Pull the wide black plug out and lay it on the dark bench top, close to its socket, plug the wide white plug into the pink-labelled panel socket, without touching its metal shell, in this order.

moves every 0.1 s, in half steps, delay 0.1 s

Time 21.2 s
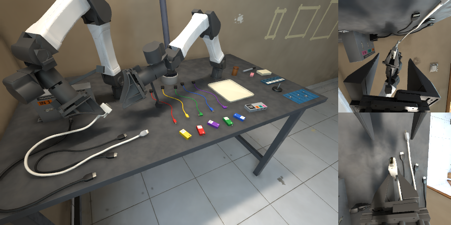C538 R441588361546589492558464427014 L451573374415519451540465415075

R459498525479442527500
R461496523477442527500
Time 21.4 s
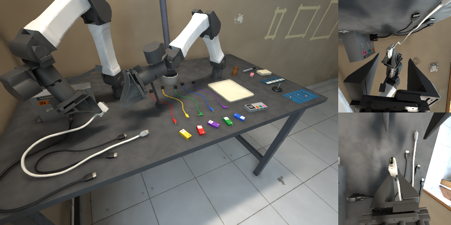C538 R438589362541591494569465436014 L451573374415519452540465415075

R461496523477442529500
R461498523477440529500
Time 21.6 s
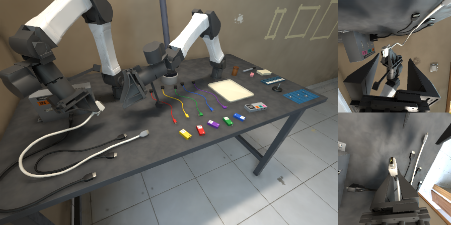C538 R434589364535594494581467452014 L451573374415519452540465415075

R461502525479440529500
R461506525479440527500
